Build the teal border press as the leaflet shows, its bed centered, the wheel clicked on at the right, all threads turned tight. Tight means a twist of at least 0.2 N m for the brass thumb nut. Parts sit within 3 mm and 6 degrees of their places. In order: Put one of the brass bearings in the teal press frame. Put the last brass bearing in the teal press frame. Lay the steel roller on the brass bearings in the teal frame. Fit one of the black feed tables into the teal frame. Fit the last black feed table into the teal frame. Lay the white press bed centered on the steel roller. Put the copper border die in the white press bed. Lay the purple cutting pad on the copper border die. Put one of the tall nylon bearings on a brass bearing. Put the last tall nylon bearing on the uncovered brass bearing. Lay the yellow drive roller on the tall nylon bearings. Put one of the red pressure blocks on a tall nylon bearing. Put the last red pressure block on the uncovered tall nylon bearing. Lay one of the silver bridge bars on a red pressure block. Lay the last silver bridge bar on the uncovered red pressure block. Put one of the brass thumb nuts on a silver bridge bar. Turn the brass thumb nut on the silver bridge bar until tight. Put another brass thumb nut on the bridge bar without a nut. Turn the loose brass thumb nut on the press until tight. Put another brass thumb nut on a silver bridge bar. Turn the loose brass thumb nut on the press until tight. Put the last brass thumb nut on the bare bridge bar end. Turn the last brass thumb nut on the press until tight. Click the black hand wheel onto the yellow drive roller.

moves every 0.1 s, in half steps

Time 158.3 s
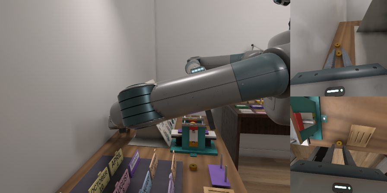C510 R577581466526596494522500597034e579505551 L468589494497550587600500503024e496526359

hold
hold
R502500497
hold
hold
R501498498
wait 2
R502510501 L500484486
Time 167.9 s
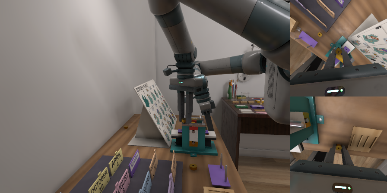C510 R577591466525597494522500597024e580512551 L535560428500600500439500579024e509447362

L501498498500626500500e479536485
L501498498500638500500
L500498500500642500500
L500498500502644501500e480538486
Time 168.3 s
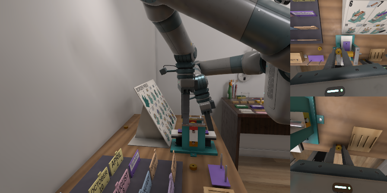C510 R577591466525597494522500597024e580512551 L536561428500600500518500598024e506453359

L500498500502646501500
L500498500502646501500
L499498502502646501500e486534492
L499498502502644501500
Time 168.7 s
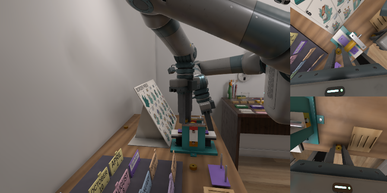C510 R577591466525597494522500597024e580512551 L535561427500600500584500554024e503458357

L500498503502644501500
L500498503502644501500e487530494
L500498503502646501500
L502498504502646501500
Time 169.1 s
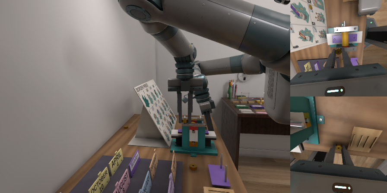C510 R577591466525597494522500597024e580512551 L535561427500600499597500476024e501463356

L503498502502646501500e489530495
L503498502502644501500
L503498502502644501500e492526494
L503498502502644501500
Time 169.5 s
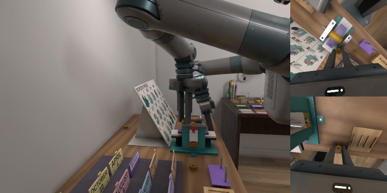C510 R577591466525597494522500597024e580512551 L535561427500600499549499413024e499467356

L504498501503646500500e493526495
L504498501503646500500
L504498501500646500500
L504498501500646500500e491528496
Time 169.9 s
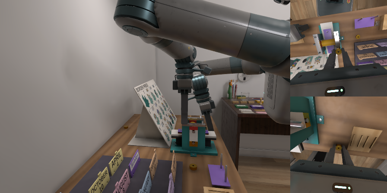C510 R577591466525597494522500597024e580512551 L535561428500600499470499405024e498471355

L506498499500644500500
L506498499500644500500e493522495
L504498498500644500500
L504498498500646500500e496520499
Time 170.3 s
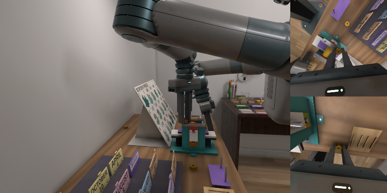C510 R577591466525597494522500597024e580512551 L535561428500600500415500447024e497475355

L504496498500646500500
L502496497500638500500
L502496497500600500500
hold
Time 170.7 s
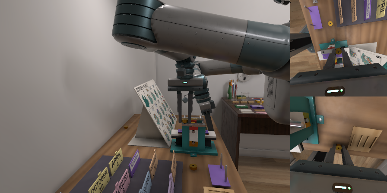C510 R577591466525597494522500597024e580512551 L535561428500600500403500524024e496479354

hold
L502496497500506500500
hold
hold
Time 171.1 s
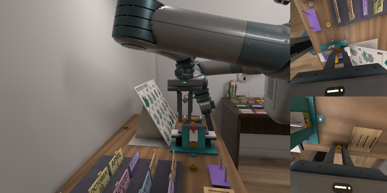C510 R577591466525597494522500597024e580512551 L535561428500600500404500530024e496479354

L501496496500452500510e502488497
L501496496500406500506
L502496497500370500500e504478498
L501498498500358500500
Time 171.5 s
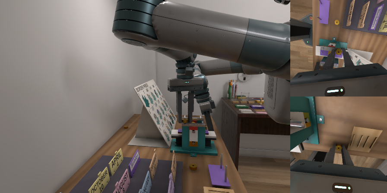C510 R577591466525597494522500597024e580512551 L535560427500600500400500491030e496477354

L502500501501354498500e506478502
L502500501501352498500
L503498500501352498500
L503498500500352500500e504480501
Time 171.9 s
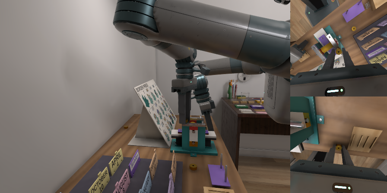C510 R577591466525597494522500597024e580512551 L535560428500600500448500415030e497474355

L502498497500352500500
L501498498500352500500e508476503
L503498500501352498500
L503498500501352498500e509474504
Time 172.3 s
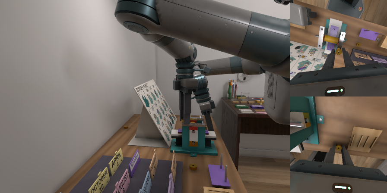C510 R577591466525597494522500597024e580512551 L535561428500600500528500404030e499470355

L503498500501352498500
L501498498500352500500e509472504
L501498498500354500500
L501498498500354500500e509474504
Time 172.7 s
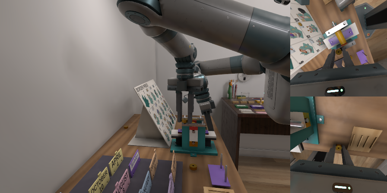C510 R577591466525597494522500597024e580512551 L535560428500600500590500456030e500465356

L503498500501352498500
L503498500501352498500e511472505
L503498500500352500500
L501498498500352500500
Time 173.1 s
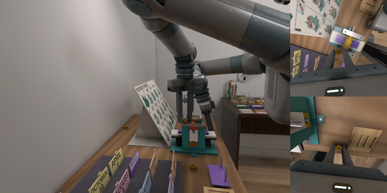C510 R577591466525597494522500597024e580512551 L535560428500600500593500537030e502461357

L501498498500352500500e513470509
L501500498500352500500
L503500500500354500500e515466510
L503498500500352500500
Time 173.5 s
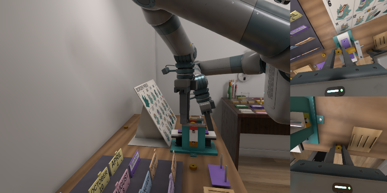C510 R577591466525597494522500597024e580512551 L535561428500600500535500594030e504456358

L503498500500352500500e518466513
L501498498500352500500
L501498498500352500500e520464514
L501498498500368500500
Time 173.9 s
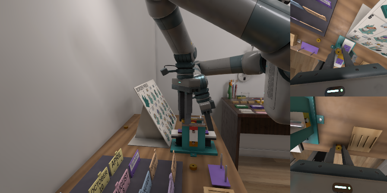C510 R577591466525597494522500597024e580512551 L535561428500600500454500589030e507450360

L503498500500446500500
L503498500500534500470
L501500498500604500500e482530487
L501500498500634500500
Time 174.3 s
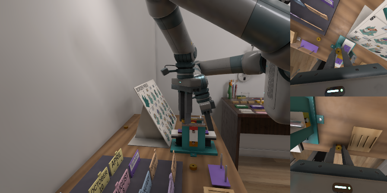C510 R577591466525597494522500597024e580512551 L536560428500600500468500595024e507450360

L500500500500644500500
L500500500500648500500e479538488
L500500500502648501500
L500500500502650501500
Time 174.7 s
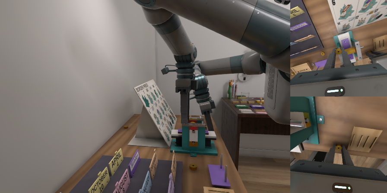C510 R577591466525597494522500597024e580512551 L536560427500600500538500593024e504455359

L500500500502650501500e484536489
L499498502502650501500
L500498503502648501500
L500498503502648501500e486534492
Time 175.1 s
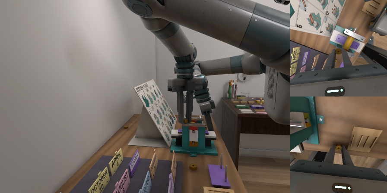C510 R577591466525597494522500597024e580512551 L535560427500600499597500524024e502461357

L500498503502648501500
L500498503502650501500e489530495
L503498502502650501500
L503498502502648501500e491528496
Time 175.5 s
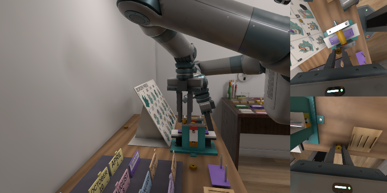C510 R577591466525597494522500597024e580512551 L535561427500600499583500444024e500465356

L503498502502648501500
L503498502502648501500e491528496
L504498501500650500500
L504498501500650500500e491528496
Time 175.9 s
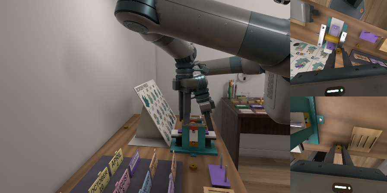C510 R577591466525597494522500597024e580512551 L535561428500600499515499401024e499469355

L504498501501650498500
L504498501501648498500e493524495
L506498499500648500500
L506498499500650500500
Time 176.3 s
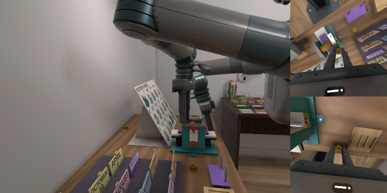C510 R577591466525597494522500597024e580512551 L535561428500600500437500422024e497473355

L504498498500650500500e492528494
L504498498500648500500
L504498498500648500500e493524495
L502498497500640500500
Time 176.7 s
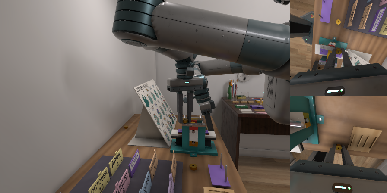C510 R577591466525597494522500597024e580512551 L535561428500600500400500495024e496477355

L502498497500602500500
L502498497500558500500
hold
hold
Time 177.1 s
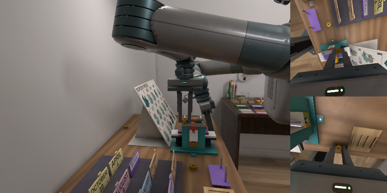C510 R577591466525597494522500597024e580512551 L535561428500600500404500529024e496479354

hold
hold
L502498497500454500510e503490500
L502498497500406500506
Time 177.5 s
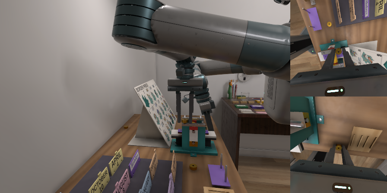C510 R577591466525597494522500597024e580512551 L535561428500600500402500518034e496479354

L501498498500370500500e504478501
L501498498500358500500
L500498500501354498500e506478499
L503498500501352498500
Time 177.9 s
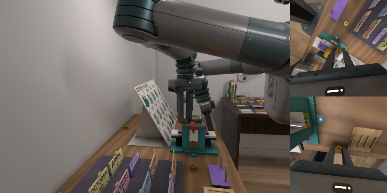C510 R577591466525597494522500597024e580512551 L535561428500600500418500443030e497475355

L501498498501352498500
L503498500500352500500e504480501
L501498498500352500500
L503498500500352500500e506476502
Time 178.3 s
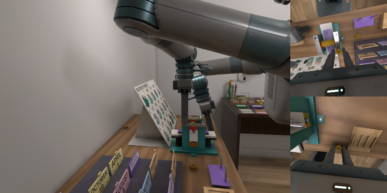C510 R577591466525597494522500597024e580512551 L535561428500600500487500401030e498472355

L503498500501352498500
L503498500501352498500e508476503
L501498498501354498500
L501498498500354500500e509472504
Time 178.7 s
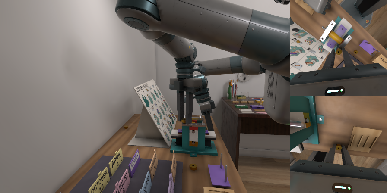C510 R577591466525597494522500597024e580512551 L535560428500600500565500424030e499468355

L501498498500352500500
L503498500500352500500e510472507
L503498500500352500500
L503498500501352498500e511472505
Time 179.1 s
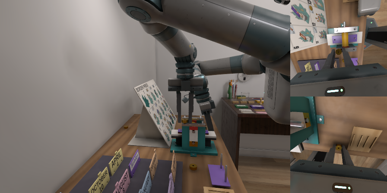C510 R577591466525597494522500597024e580512551 L535560428500600500600500496030e501463356

L503500500501352498500
L501498498500352500500
L501498498500354500500e513472509
L501498498500354500500
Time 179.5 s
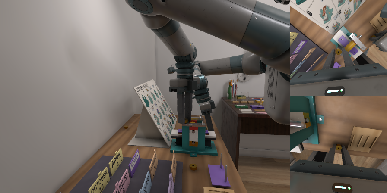C510 R577591466525597494522500597024e580512551 L535560428500600500577500564030e503459357

L503498500500352500500e516466511
L503498500500352500500
L501498498500352500500e518466513
L501498498500352500500
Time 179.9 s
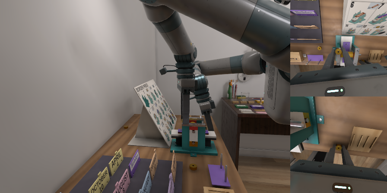C510 R577591466525597494522500597024e580512551 L535560428500600500494500600030e505453359

L501498498500352500500e520464514
L501498498500368500500
L503498500500444500500
L503500500500534500470
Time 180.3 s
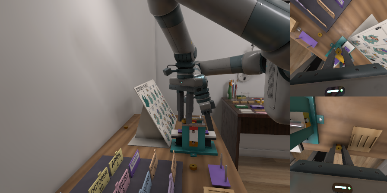C510 R577591466525597494522500597024e580512551 L535560428500600500439500579030e508448361

L501500498500604500500e482530490
L501500498500634500500
L500500500500644500500
L500500500500648500500e479538488
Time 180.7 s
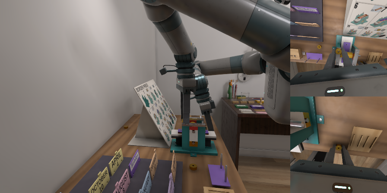C510 R577591466525597494522500597024e580512551 L536560428500600500508500600024e506453359

L500500500502648501500
L500500500502648501500
L500500500502648501500e484536489
L499498502502648501500
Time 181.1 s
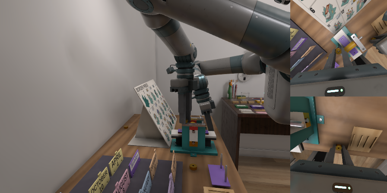C510 R577591466525597494522500597024e580512551 L535560427500600499579500561024e503458357

L500498503502648501500
L500498503502648501500e487532494
L500498503502648501500
L500498503502648501500e489528495
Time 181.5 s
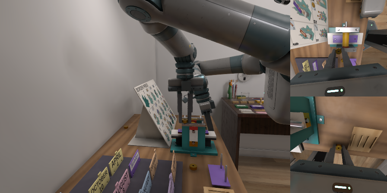C510 R577591466525597494522500597024e580512551 L535560427500600499599500483024e501463356

L503498502502648501500
L503498502502648501500e491528496
L503498502502650501500
L503498502500650500500e491526496
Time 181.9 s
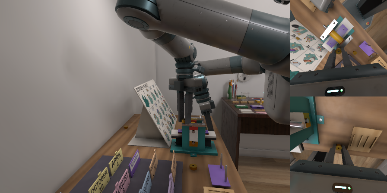C510 R577591466525597494522500597024e580512551 L535561427500600500553500415024e499467355

L504498501500648500500
L504498501500648500500
L504498501500648500500e491528496
L504498501500648500500
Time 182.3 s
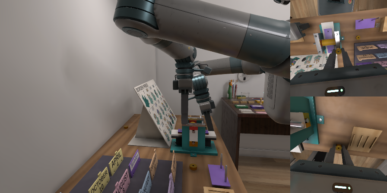C510 R577591466525597494522500597024e580512551 L535561428500600500473500404024e498472355

L506498499500648500500e494522498
L504498498500648500500
L504498498500648500500e495522497
L504498498500648500500
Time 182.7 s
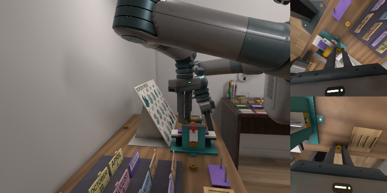C510 R577591466525597494522500597024e580512551 L535561428500600500411500455024e497475354

L504498498500648500500e496520499
L502498497500642500500
L502498497500602500500
L502498497500558500500
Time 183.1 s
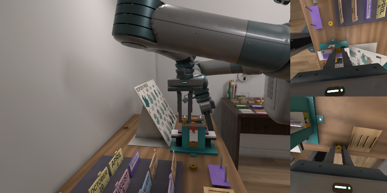C510 R577591466525597494522500597024e580512551 L535561428500600500402500520024e496479354

hold
hold
hold
hold
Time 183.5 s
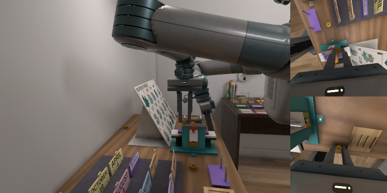C510 R577591466525597494522500597024e580512551 L535561428500600500404500530024e496479354

L502498497500454500510
L502498497500406500507e503486500
L501498498500370500500
L501498498500356500500e506478502
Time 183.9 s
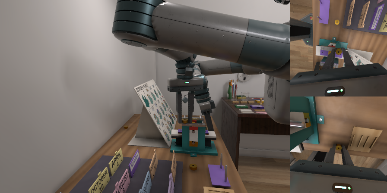C510 R577591466525597494522500597024e580512551 L535561428500600500402500481031e496477354

L500498500500354500500
L501498498500352500500e506478502
L503498500500352500500
L503498500500352500500e505478503
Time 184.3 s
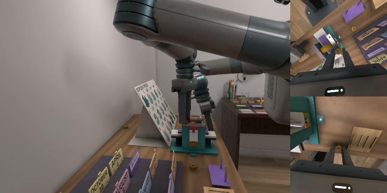C510 R577591466525597494522500597024e580512551 L535561428500600500440500420031e497474355

L503498500501352498500
L503498500501352498500e507478500
L501498498501352498500
L501498498500354500500e508476503
